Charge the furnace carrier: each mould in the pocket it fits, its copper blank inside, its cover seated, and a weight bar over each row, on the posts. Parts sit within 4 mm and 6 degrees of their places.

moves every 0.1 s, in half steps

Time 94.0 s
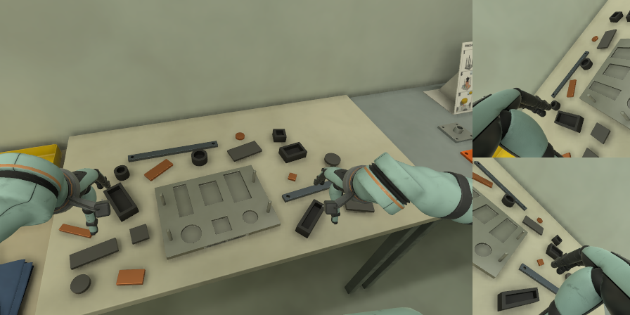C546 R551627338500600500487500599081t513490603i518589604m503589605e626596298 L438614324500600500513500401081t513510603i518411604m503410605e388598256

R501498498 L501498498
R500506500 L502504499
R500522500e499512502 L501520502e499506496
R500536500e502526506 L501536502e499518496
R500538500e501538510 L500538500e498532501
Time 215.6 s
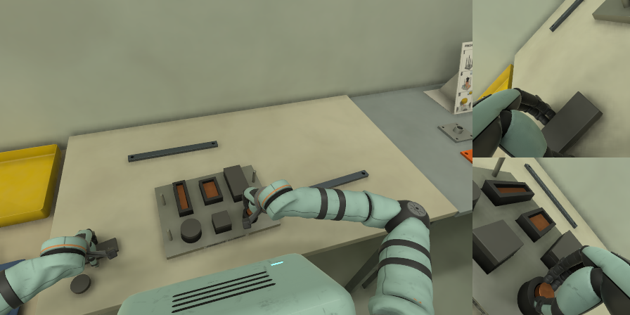C546 R514673360500600500461500592017t513525604i517555605m504555605e597637332 L410682332500600499544499410052t512493604i518429605m503429605e373628253

hold
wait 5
Rt500506499i500496499m500498499 Lt500493500i500506500m500506500
Rt500499500i500499500m500499500 Lt500488500i500512500m500511500
Ri500501500m500501500 Lt500487500i500512500m500512500
R502494499t500499500i500502500m500502500 Lt500497500i500501500m500501500
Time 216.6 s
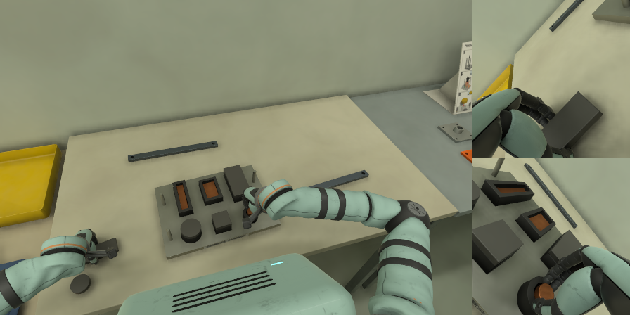C546 R514672360500600500461500592020t513523604i517555605m504556605e597637332 L410681332500600499544499410036t512486605i518437606m503437606e374628253

R508470500500502500500t500499500i500503500m500503500 Lt501493499i500503499m500499499
R521446502500506500500t500498500i500503500m500503500 L501496498t501485497i500507498m501501498
R560446508500512500500t500491500i500508500m500508500 Lt502483496i500510498m501504498
R599458514500518500500t500486500i500513500m500513500 Lt501483497i499512498m500507499
R621476516500520500500t500482500i500517500m500517500
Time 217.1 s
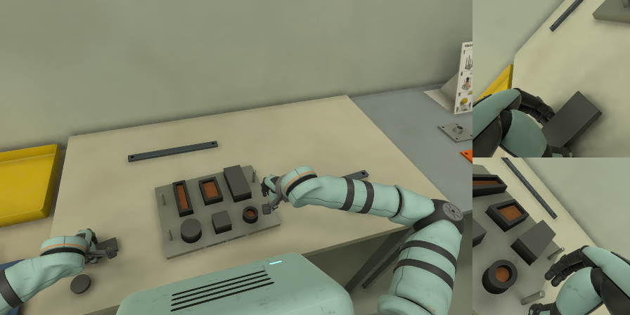C546 R530662363500600500472500596041t513513604i517567605m504567605e607628326 L410681332500600499544499410035t513484604i518437605m503436605e373628253

R626490519500518500500t500484500i500515500m500515500 L504492499
R626496521500518500500t500489500 L502472499500506500500
R624498521499520498500 L502450501502518499500
R622496520499520498500 L516428512500538500500
R621496518500520500500i501501500 L534416526500556500500
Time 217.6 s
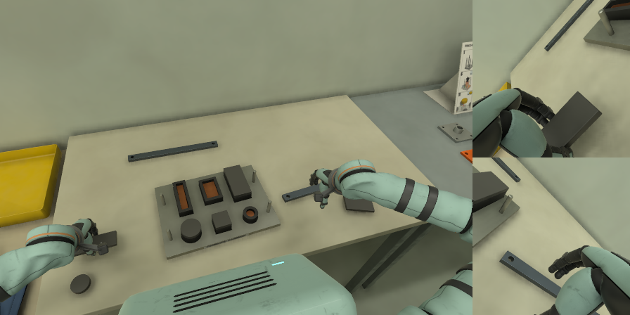C546 R564661369499600500489500599067t513499604i517579605m504579605e625613302 L413669334500600499524499403035t512484605i517437605m503437605e373624252

R624498519500520500500 L553430541500564500500
R624502519499520498500 L569454555500568500500
R620516520499520498500 L580474565500568500500
R609528519502518499500 L583488566502568499500
R575540510502514499500 L585494566502568499500
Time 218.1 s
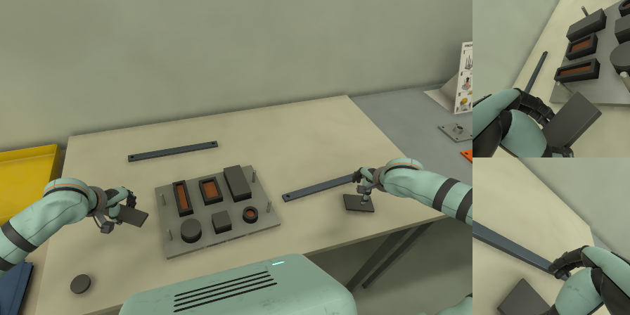C546 R596666375499600500507500600067t513499604i518579605m504579605e626599288 L433661351499600499461499408035t512484605i517437605m503437605e379627269

R540544501499510498500 L585496566502566499500
R516526500499506498500 L583498566501566498500
R503506497 L583500566500566500500
L582504564502566499500
R499496496 L579512559502564499500
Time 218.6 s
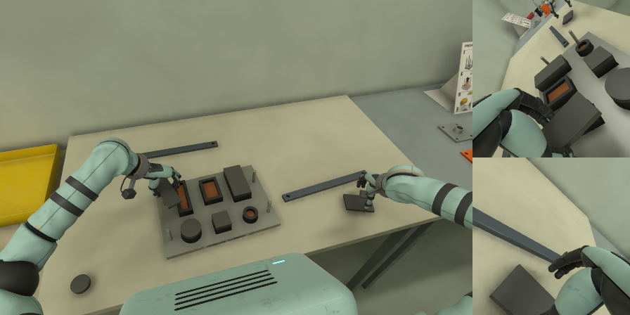C546 R599672375500600499511500599067t513499604i518579605m504579605e627600289 L456661370500600499413499450035t512484605i517437605m503437605e401633294

L557528540502548499500
L531540521502528501500
L510528506502512501500
hold
L498498494500500500500
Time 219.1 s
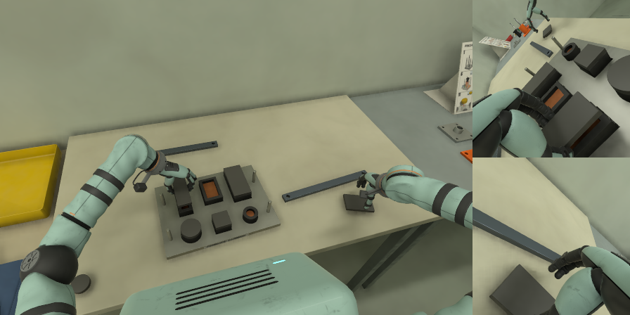C546 R599672375500600500511500599067t513499604i518579605m504579605e627600289 L463668374499600500405499468035t512484605i517437605m503437605e415636302

L499496496500500500500
hold
hold
hold
R497494497 L496496495
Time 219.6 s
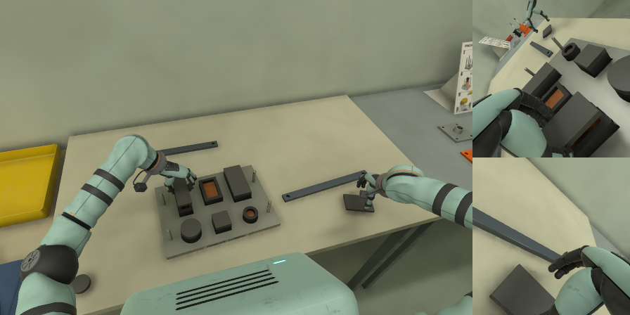C546 R599672375500600499511501599067t513499604i518579605m504579605e627600289 L463668374499600500405499468035t512484605i517437605m503437605e415636302

R495494497
hold
R499496496
hold
L497496497
R497502497 L499502496t501482496i500511498
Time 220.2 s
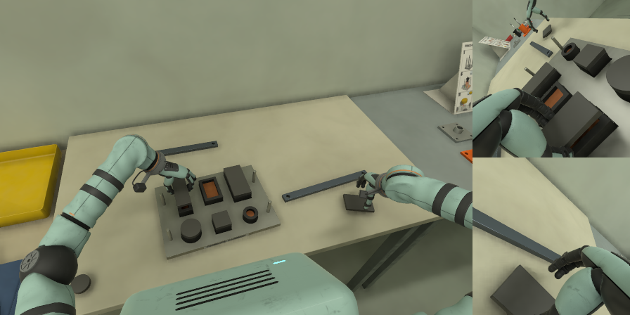C546 R599672375500600500511500599067t513499604i518579605m504579605e627600289 L462668374499600500405499468035t512484605i517437605m503437605e414636302

R497514497500498500500 L501512496
R497524497501496502500 L501516498502502499500
R499530498 L499516498
R499530498 L499514496
R499524496 L499510496
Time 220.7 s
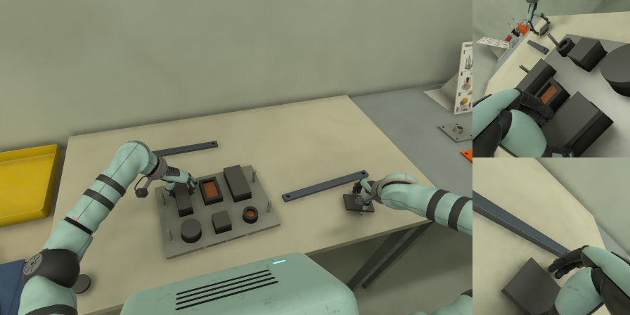C546 R599680375499600499509501600067t513499604i518579605m504579605e627603291 L463673374500600500405500468035t512484604i518437605m503436605e415639302

R499512496 L499504496
R499502496 L499500496
R499498496
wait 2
R499496498t500507500i500494500m500494500 Lt500491498i500506499m500503499
Rt500512500i500489500m500489500 Lt500499500i500500501m500501500
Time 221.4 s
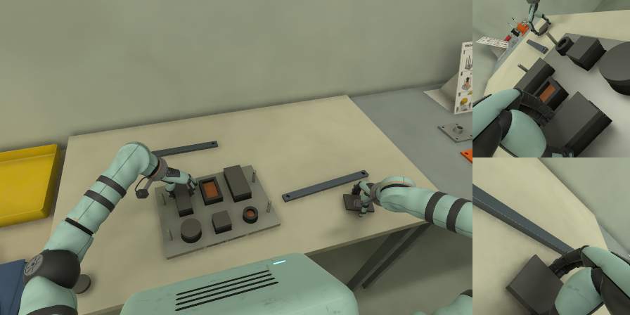C546 R599681375499600500509500600065t513500604i518578605m504578605e628604291 L463674374500600500405500468035t512484604i518437605m503436605e415640302

Rt500512500i500488500m500488500 Lt500501500i500499500m500499500
Rt500504500i500498500m500499500 L499492496t500501500i500498500m500498500
Rt500510500i499496500m500499500 L499468496t500502500m500497500
Rt501517499i499492500m500497500 L496440495t500502500i500497500m500497500
Rt501519498i499490499m500495499 L487422483500498500500t500509500i500492500m500492500
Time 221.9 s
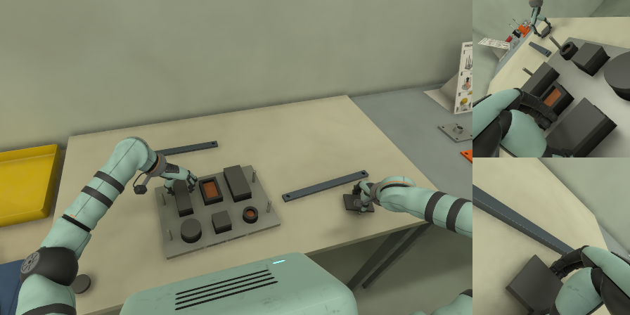C546 R599681375499600500509500600052t513508605i518572605m503573605e627604291 L463667374500600501405500468041t512487605i518434605m503433605e414637302

R499492498502498499500t501518498i500487499m500492499 L472416466500494500500
R497470497501492498500t501518498 L448446442500488500500t501506500
R489446497499484498500 L429480418499480498500
R458424499500466500500 L420496406498478499500
R426416502500448500500 L419498402498478499500
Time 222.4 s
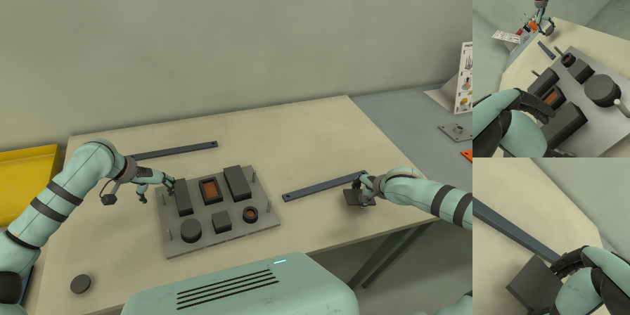C546 R595671375500600500494500600051t513508605i518571605m503572605e627600289 L448656357499600501410500455055t513495605i518427605m503426605e393633287

R397440504500440500500 L420498406498476499500
R379470507499436502500 L420500408498476499500
R371488507499436502500 L420500408498478499500e441474386
R369494506500438500500e476580586 L422500408496478499500
R369494506501438502500 L422504406496478499500
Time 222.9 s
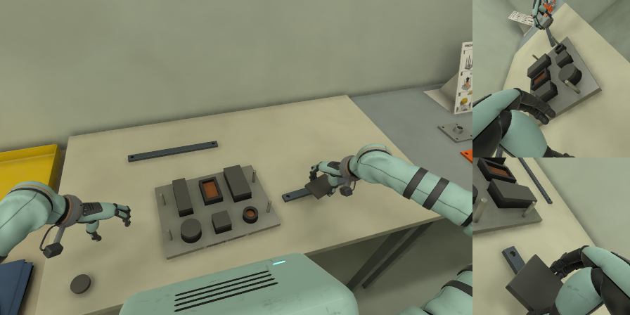C546 R562663377500600499439501580051t513508605i518571605m503572605e625615303 L426656332500600501423500437055t513495605i518427605m503426605e374628255

R369496506501438502500 L420512408498478499500
R369496506502438501500 L429534416498478499500
R369496506501438502500 L441556429498478501500
R371498505500438500500 L462562454498482501500
R371498507502438499500 L483554478498488501500
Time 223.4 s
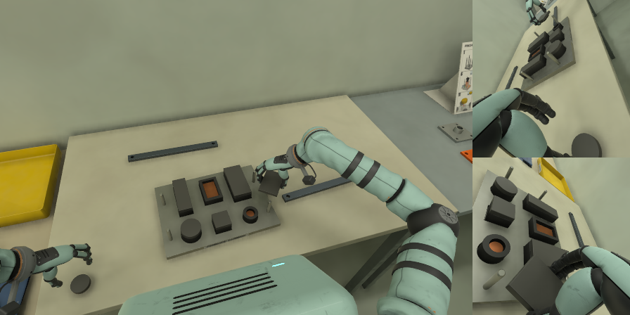C546 R526663379500600499405501530051t513508605i518571605m503572605e603632328 L410668313500600500437500422056t513495605i518427605m503426605e373614227

R371498507501440502500 L493530491500494500500
R371496505501440502500
R371496505502438501500
R379498505502444501500
R415514501502466499500
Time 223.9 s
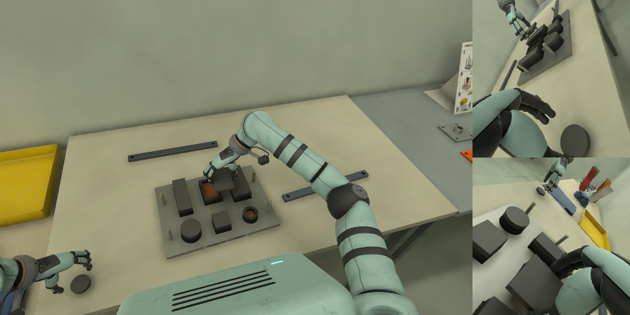C546 R490663382500600499404500472051t513508605i518571605m503572605e563634342 L409672312500600500439500421056t513495605i518427605m503426605e373613226

R454526498502488499500
R485518500
R502504499 L506496498
hold
hold
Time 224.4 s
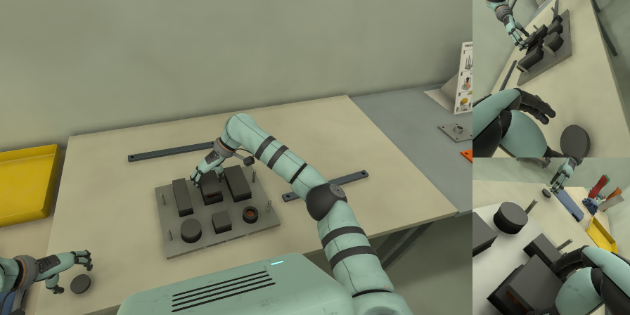C546 R483668382501600500406501467051t513508605i518571605m503572605e555635341 L409672312500600500439500421056t513495605i518427605m503426605e373613226

hold
hold
R506496498
R508498500 L506496498
hold
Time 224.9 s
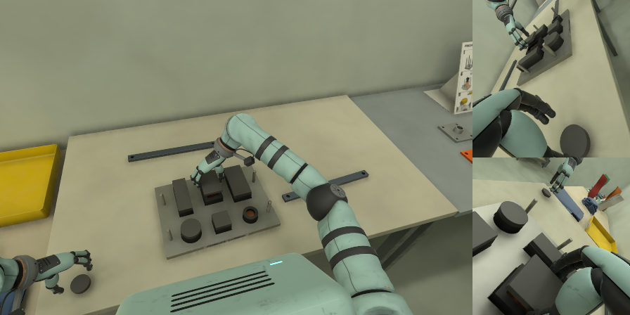C546 R484668382501600500406501467051t513508605i518571605m503572605e555636341 L409672312500600500439500421056t513495605i518427605m503426605e373614226

Rt500518498
hold
hold
R503504495501500502500 L501508498
R503514495 L501522496498498501500
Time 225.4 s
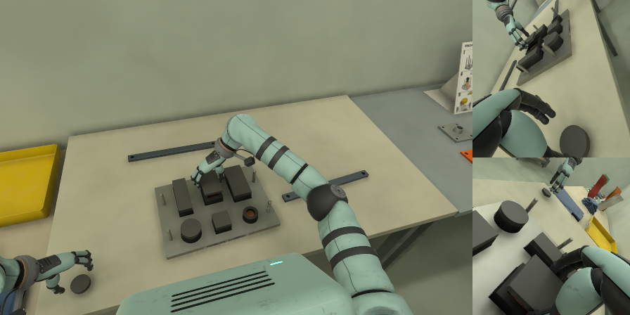C546 R484669382500600500406500467051t512508605i518571605m503572605e556636341 L409673312500600500439500421056t513495605i518427605m503426605e373614226

R503518497 L501528496
R503516497 L501528498500500500500
R501510498 L504524499
R501506498 L503518497
R503502497 L501510498
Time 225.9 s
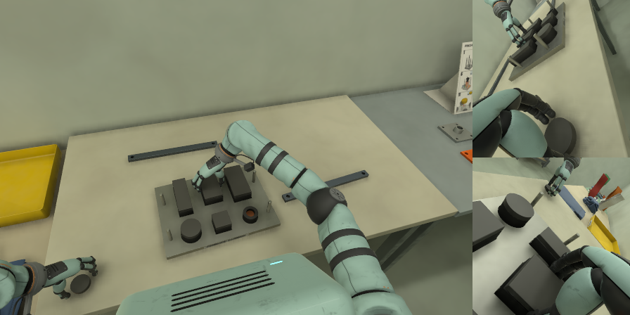C546 R484673382500600500406500467051t512508605i518571605m503572605e556639341 L409681312500600499440500420056t513495605i518427605m503426605e372619227

hold
L503496497
hold
Rt500514498i500491499m500495499 Lt500497500i500502500m501503500
Rt500505500i500497500m500498500 Lt500491500i500508500m501508500
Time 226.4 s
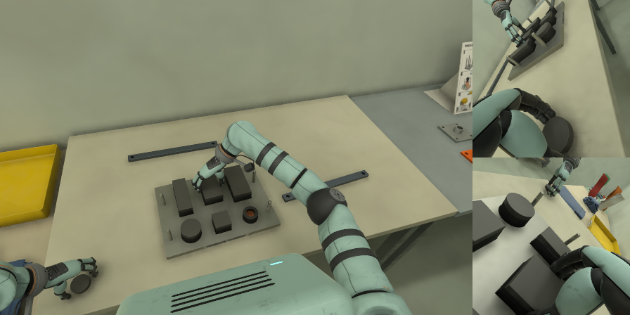C546 R484673382500600500406500467051t512508605i518571605m503572605e556639341 L409681312500600500440500420055t513494605i518427605m503427605e372619227

Rt500499500i500501500m500501500 Lt500488500i500511500m500512500
Rt500499500i500501500m500501500 Lt500493500i500508500m500508500
R503492497t500498500i500502500m500502500 Lt500496500i500502500m500501500
R506466498t500498500i500502500m500502500 Lt500490498i500504499m500501499
R513438501t500495500i500505500m500505500 Lt501484497i500508499m500503499
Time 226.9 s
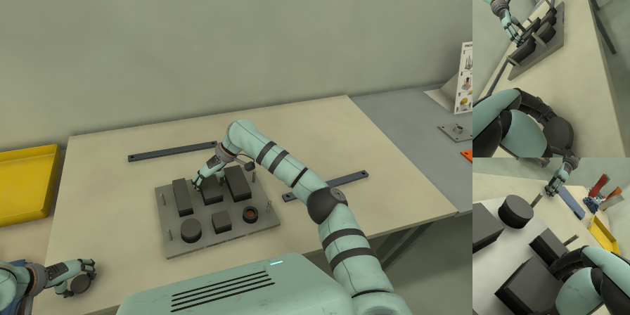C546 R484671382500600500406500467056t512505605i518574605m503574605e556638341 L409681312500600499440500420039t513487605i518435606m503435605e372619227

R541424507501502502500i500504500m500504500 L501496498i500509498m500504499
R575424514i500502500m500502500 Lt501484497i499512498m500508499
R601444520500502500500 Li499513498m500508498
R617472523499504498500 L504492499i499512498
R623490526 L502472499
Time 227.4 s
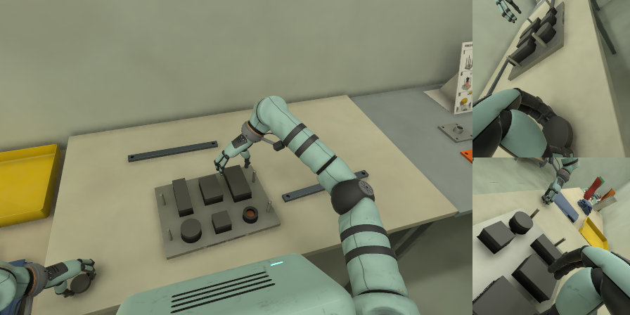C546 R505655386500600501405500470064t512501605i518577605m503578605e570630341 L409681312500600500440500420037t513485604i518435605m503436605e372619227

R625496525498502501500 L507444502
R625498523498504501500 L532420512
R619498523 L561408525
R597498521499502498500 L587432538
R568500514499502498500 L607462549
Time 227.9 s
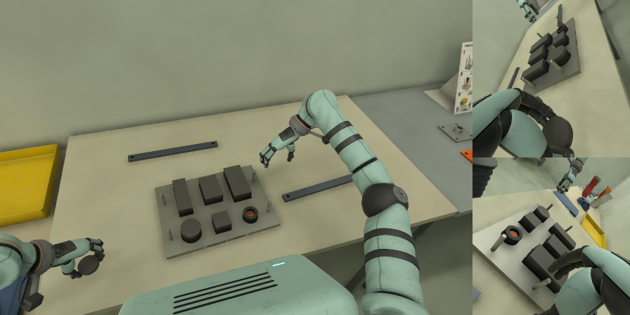C546 R536655393499600500404499472064t512501605i518577605m503578605e585629338 L422663317500600499440499420037t513485604i518436605m503436605e371621236

R535500507 L617482554
R513498501 L621492553
L623496553
L622496551
L622498551
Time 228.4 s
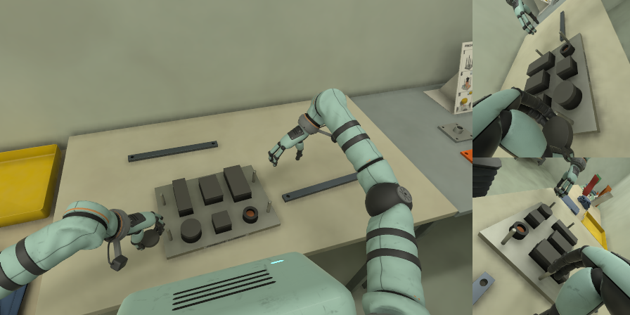C546 R541655394500600500404500472064t512501605i518577605m503578605e586629337 L454660333499600499440499420037t513485604i518436605m503436605e382631273

L623498553
L620498551
L618500552
L618498552
L618500552
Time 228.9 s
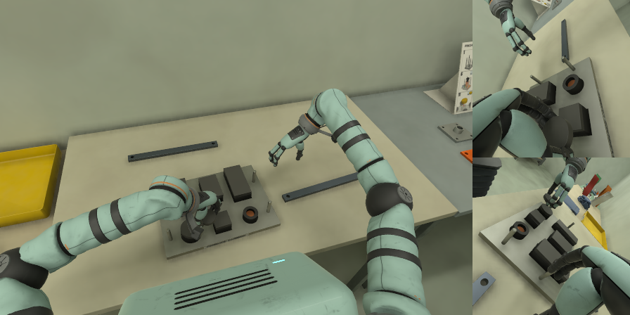C546 R541655394500600500404500472064t512501605i518577605m503578605e586629337 L488660348499600499439498420037t513485605i518436605m503436605e408630299

L618508552
L612516550
L583528537
L548536522
L519524509
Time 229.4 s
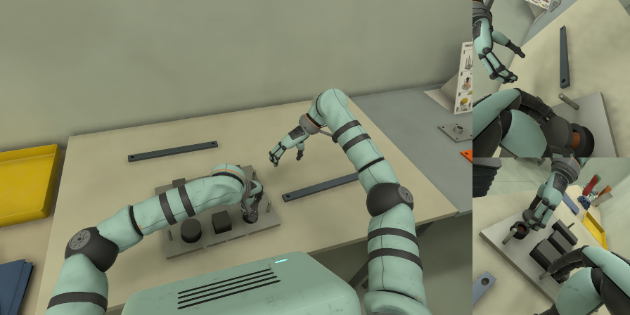C546 R541655394499600500404499472064t512501605i518577605m503578605e586629337 L514666360499600499439498420037t513485605i518436605m503436605e434632309

hold
hold
hold
hold
Lt500483497m501506499
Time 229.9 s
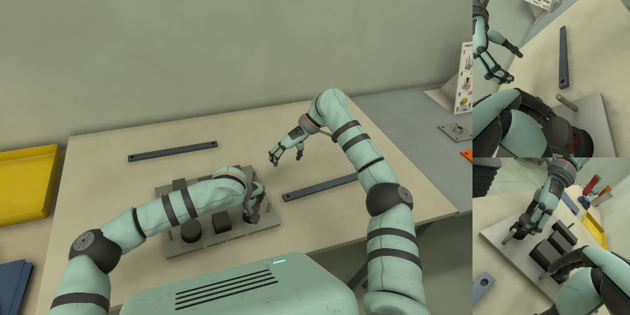C546 R541655394500600500404499472064t512501605i518577605m503578605e586629337 L515668360500600500440499420037t513485605i518436605m503436605e435634309

R496496495 L496498499
R495496495 L495498497
hold
hold
hold
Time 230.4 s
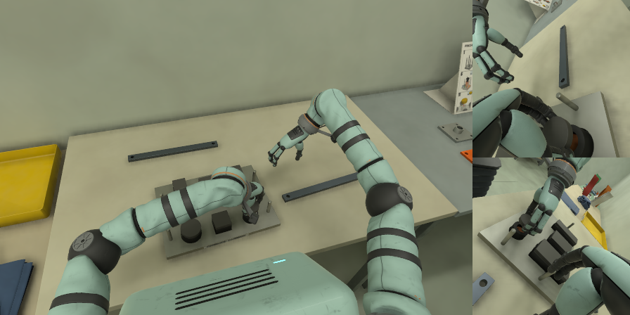C546 R540655394500600500404500472064t512501605i518577605m503578605e586629337 L514668361500600500440500420037t512485605i518436605m503435605e434634309

L499506496
L499516496502500501500
L497520497
L497518497
L499512496
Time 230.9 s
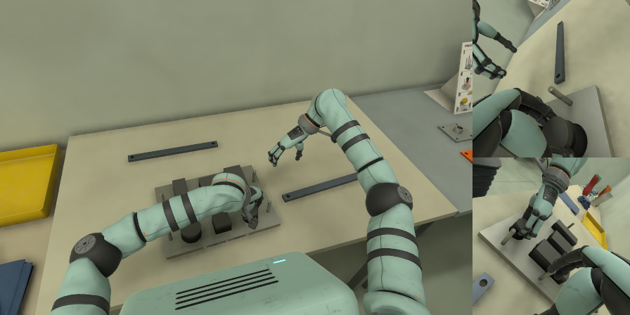C546 R540655394500600500404499472064t512501605i518577605m503578605e586629337 L514673360499600500440500420037t512485605i518436605m503435605e434637308

L499508496
hold
L499498498
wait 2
Rt501502500i500497500m500497500 Lt501487498i499508499m501505499
Rt501508500i500492500m500492500 Lt500496500i500503500m500502500
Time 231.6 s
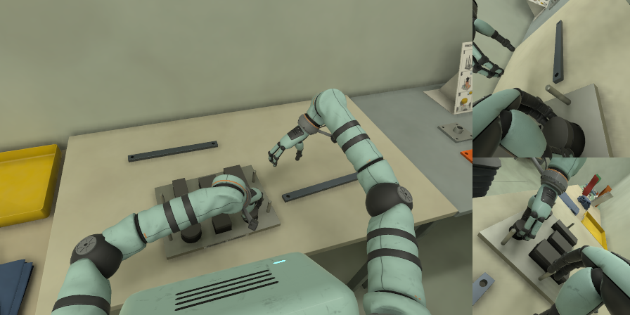C546 R540655394500600500404499472061t512502605i518576605m503576605e586629337 L514674360499600500440500420038t512486605i517436605m504435605e434637308

Rt500511500i500488500m500488500 Lt500501500i500499500m500499500
R495496495500504500500t500511500i500489500m500489500 L499494496t500501500i500499500m500499500
R471496500500516500500t500502500i500498500m500499500e496498501 L497468497t500501500i500498500m500498500
R444496507502532499500t501509499i499494499m500497499 L490442501500498500500t500502500i500498500m500497500
R418496512502550499500t500502500i500498500m500498500 L455440509500488500500t500506500i500494500m500494500
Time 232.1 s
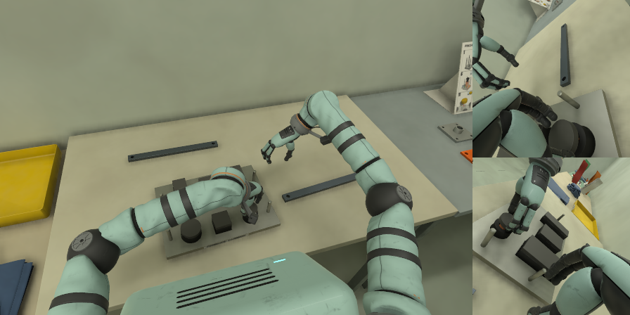C546 R532655396500600500400500490038t513514604i518564605m503566605e586629337 L512666361499600500441500419043t512489605i518433605m503432606e434634309

R400496513500562500500t500503500i500496500m500497500 L413450516500478500500i500495500
R392496516502566501500t500510498i500492499m500494499 L388470523499474498500t501504500m500497500
R390494516502568501500t499500500i500501500m500499500 L381488527500472500500
R390496516502568501500t500498500 L381498527498472501500t501500500
R393498518502568501500 L381498527500472500500
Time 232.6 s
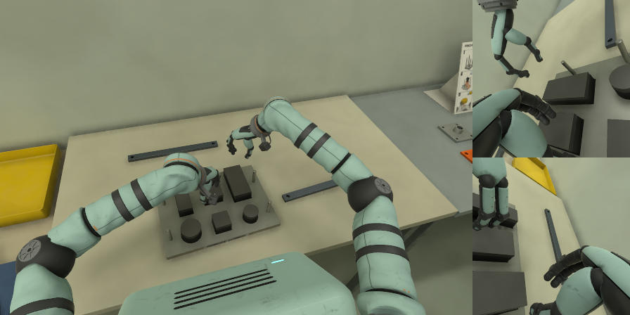C546 R503655401501600499414501551034t513516604i518562605m503563605e576627340 L481661369500600500464500407052t513493605i518429605m503429605e416630303

R393506518502568501500 L381496527500470500500
R396518515504568501500 L381496527500470500500
R410540513504568501500 L381498527501472502500
R428560510504566501500 L381498527501472502500
R455564504504554501500 L381496527500472500500
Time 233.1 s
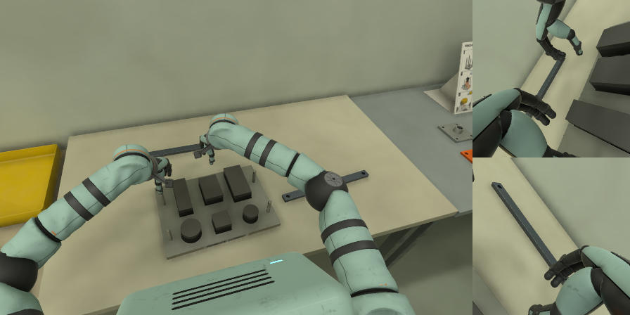C546 R479667406500600500460500592036t513515604i518564605m503563605e552626342 L448661377500600500491500400052t513493605i518429605m503429605e402629295

R481552499502538501500 L383496527500472500500
R495528497502520499500 L385498526501472502500
R501508498 L385502526501470502500
L389518525501470502500
L401534524501474502500
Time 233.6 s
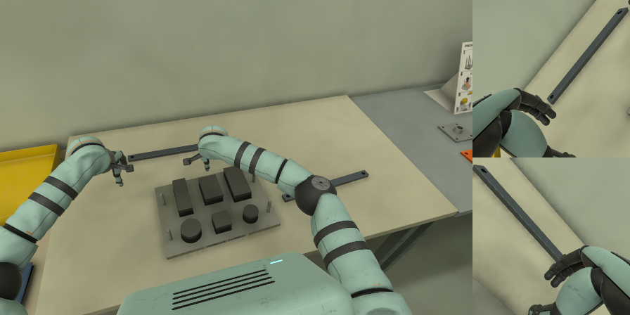C546 R478673406500600500472500596036t513515604i518564605m503563605e547628341 L415665385501600499518499402052t513493605i518428605m503429605e397630291

L432546515501478502500
L469546507502484501500
L492528502502492501500
L501506498
hold
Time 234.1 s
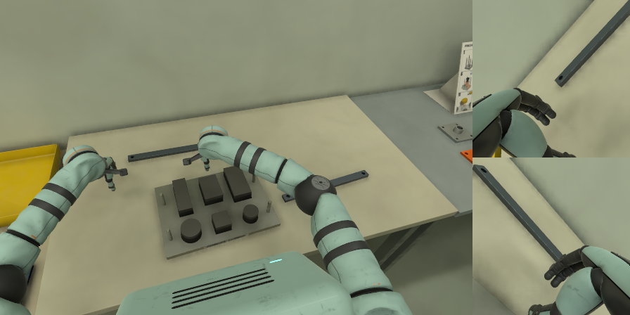C546 R478673406500600501472500596036t513515604i518564605m503563605e547628341 L408673386500600500527500404052t513493605i518428605m503429605e397634291

hold
hold
hold
L504496499
R503496497 L506496498
hold
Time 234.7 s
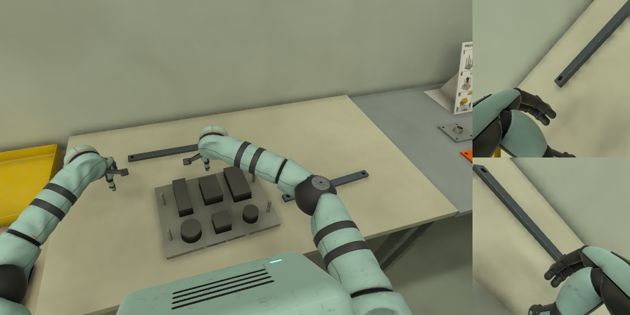C546 R478673406500600501472500596036t513515604i518564605m503563605e547628341 L409673387500600500527500404052t513493605i518428605m503429605e397634291

R503498497
R503498497
hold
B503499500
B512495500
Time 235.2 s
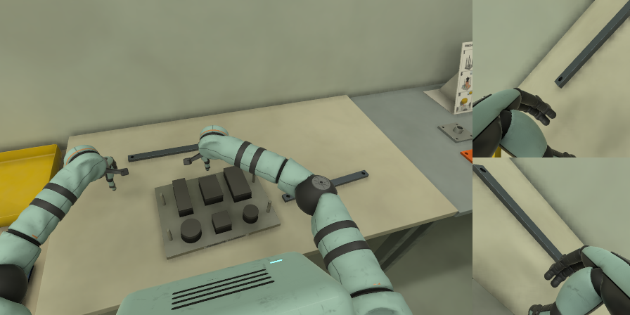C546 R478672407500600501472499596036t513515604i518564605m503563605e547628342 L409672387500600500527500404052t513493605i518428605m503429605e398634292

B525490500
R504504507 L504502507 B536485499
B543482499
B545481499
B542482499
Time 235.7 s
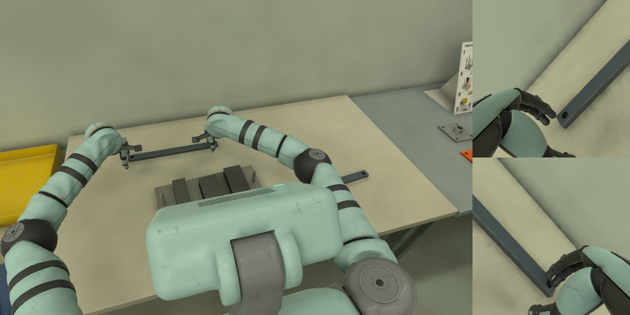C546 R482674431500600500473500596036t513515604i518564605m503563605e550629362 L412674412500600499527499404052t513493605i518428605m503429605e401634314

B533486499
B521491499
hold
hold
hold
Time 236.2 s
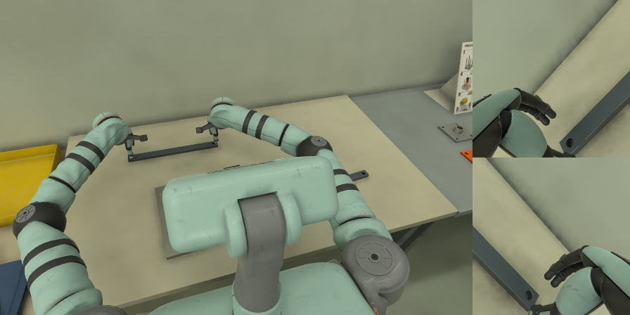C546 R483672438500600501473499596036t513515604i518564605m503563605e553628373 L414672419500600500527500404052t513493605i518428605m503429605e401634324

hold
hold
hold
hold
hold
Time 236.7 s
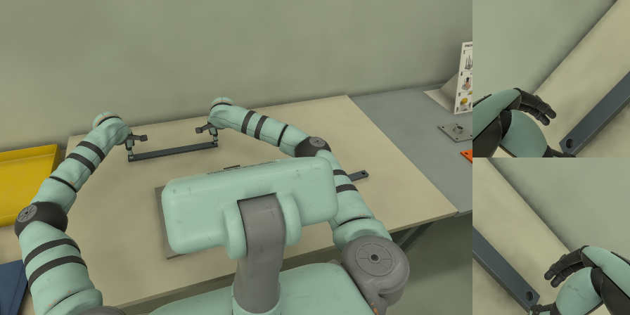C546 R483673439500600500473500596036t513515604i518564605m503563605e552628373 L414673420500600500527500404052t513493605i518428605m503429605e402634324

hold
hold
hold
hold
hold
hold
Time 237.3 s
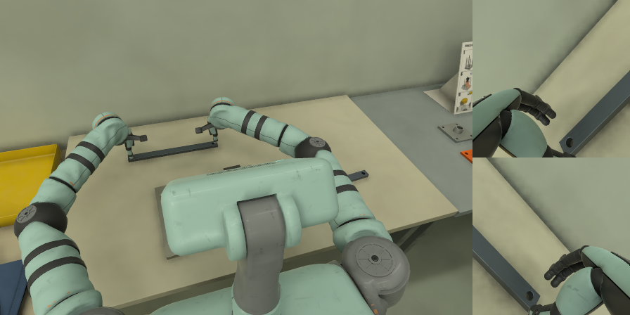C546 R483673438500600500473500596036t513515604i518564605m503563605e552628373 L413673419500600500527500404052t513493605i518428605m503429605e402634324

hold
hold
R495506497 L504508499t500495500i500505500m500505500
R489518497 L504520501t500491500
R491526496498502501500 L502526499i500505500m500505500
R495528497 L501528498t500496500i500505500m500505500
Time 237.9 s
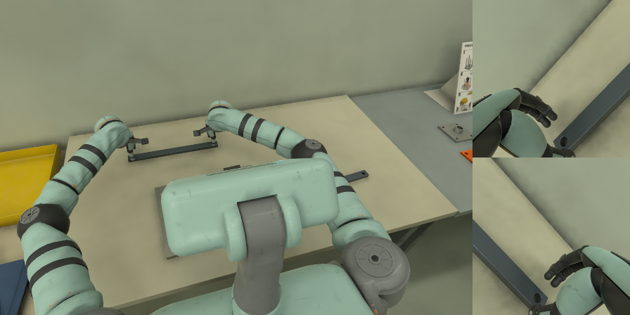C546 R481677438500600500473500596036t513515604i518564605m503563605e549630372 L414677420500600500527500404041t513486605i518433605m503433606e402636324

R499526496 L501524498t500500499i500501500m500501500
R503520495 L503518497t500494499i500505499m500503499
R503508497 L503508497t500499500i500503500m500502500
R503500497 Lt500495500i500504500m500503500
Lt501489498i500508499m500505499
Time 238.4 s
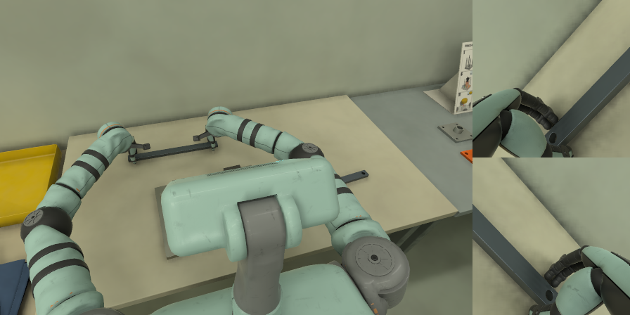C546 R481681438500600500473500596036t513515604i518564605m503563605e548633372 L414682420500600500527500404032t513483604i518438605m503437605e403638324

Lt501482495i500512497m500507498
Rt500503500i500497500m500497500 Lt501485496m500507498
Rt500508500i500492500m500492500 Lt501486496i499510498m500506499
Rt500512500i500488500m500488500
Rt500506500i500493500m500495500 Lt501485495i499511497m500505499
